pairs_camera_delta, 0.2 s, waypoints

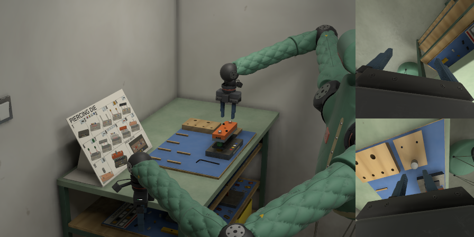R 236 -15 2411, 0 94 35, 88 17 -44, 41. L -124 350 1792, 1 94 35, 0 -35 94, 110. Base. Camera 960, 0 -94 -35

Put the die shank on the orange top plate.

R: position x=+2 y=+20 z=+14 rotation rx=-0.1 ry=-3.2 rz=-1.3 | L: position x=+0 y=+0 z=+0 | base forward=+0 left=+0 turn_left=+0.0
